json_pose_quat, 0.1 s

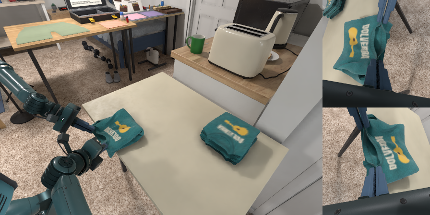R 431 -54 32, 65 46 -61, 71 -6 70, 2. L 431 59 32, 57 -56 -60, -70 5 -71, 3. Base. Camera 350 -451 553, 50 55 -67, 75 -66 3
{"right": {"position": [0.431, -0.054, 0.032], "rotation": [0.104, 0.588, 0.677, 0.430], "gripper": 0.002}, "left": {"position": [0.431, 0.059, 0.032], "rotation": [0.072, -0.530, 0.721, -0.441], "gripper": 0.003}, "base": [0.000, 0.000, 0.000]}

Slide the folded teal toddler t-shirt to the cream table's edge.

{"right": {"position": [0.432, -0.054, 0.033], "rotation": [0.108, 0.586, 0.677, 0.431], "gripper": 0.022}, "left": {"position": [0.432, 0.059, 0.034], "rotation": [0.068, -0.528, 0.724, -0.438], "gripper": 0.022}}
